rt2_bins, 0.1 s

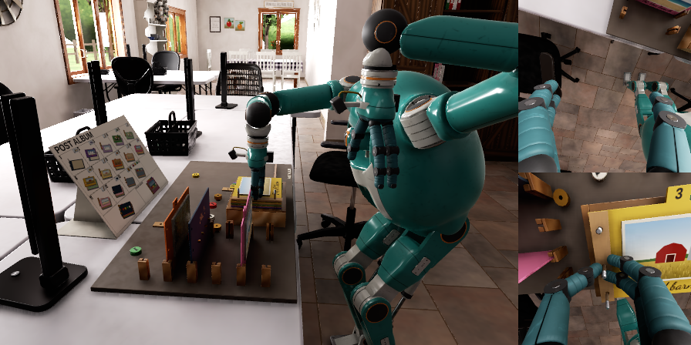R 480 73 847, 1 0 -100, -26 -97 0, 2, tips 0 -12 144, 12 12 148, -12 4 143. L 319 424 1053, 0 0 -100, 0 -100 0, 126, tips 0 75 145, 12 -74 147, -12 -74 147. Base. Camera 619 1017 1275, -14 -92 -35, -99 15 1

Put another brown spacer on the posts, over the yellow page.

0 128 128 128 128 128 128 209 128 123 130 128 133 129 128 131 129 128 128 128 128 128 128 0 128 128 128 128 128 128 128 128 128 128 128 128
